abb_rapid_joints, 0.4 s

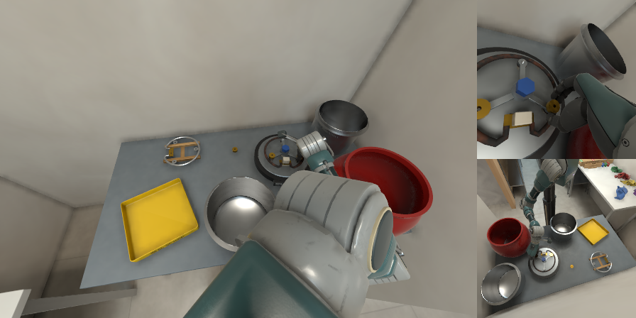R joints -36 20 48 116 10 -76 53, 191 -563 103, 0 0 -100, 17 -99 0, 28, tips 15 27 124, 24 71 125, 6 69 125, -10 41 58, -22 39 53. Torso joints 773. Base. Head -48 56. Camera 96 -58 732, 38 -41 -83, -74 -67 0
MoveAbsJ [-35.8,20.0,48.0,116.2,10.0,-76.5,52.5], vmax, fine, tool0;
g_MoveTo 28.0;
Set_thumb [15.3,26.7,124.3];
Set_index [24.4,70.8,125.1];
Set_middle [6.4,68.6,125.0];
Set_ring [-9.7,41.2,57.7];
Set_little [-21.8,39.4,52.9];
Set_torso [772.7];
Set_base [0.0,0.0,0.0];
Set_head [-48.0,55.9];

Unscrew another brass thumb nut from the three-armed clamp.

MoveAbsJ [-15.3,18.6,44.7,109.0,-13.7,-105.8,79.0], vmax, fine, tool0;
g_MoveTo 21.4;
Set_thumb [15.1,28.2,124.0];
Set_index [23.9,64.8,125.1];
Set_middle [6.4,64.8,125.0];
Set_ring [-9.7,40.2,65.7];
Set_little [-20.8,39.4,59.8];
